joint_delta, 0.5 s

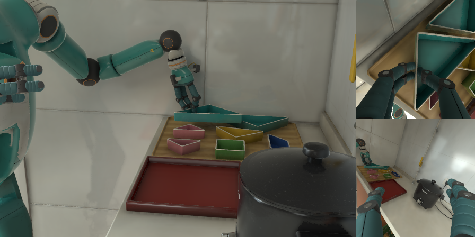R joints 23 45 10 125 98 -54 39, 443 -161 338, 48 88 -7, 81 -41 42, 126, tips 0 -75 146, 12 74 147, -12 74 147. L joints -9 47 45 105 -129 97 -39, 271 643 67, 29 14 -95, 91 -33 23, 0, tips 0 8 145, 12 -7 146, -12 -8 146. Torso joints 479. Base. Camera 1003 -600 521, -51 80 -32, 84 54 1

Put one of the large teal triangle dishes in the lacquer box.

R499500500499500500499500 L492546496531542520558500t500471481i500523487m500525487 B500500500
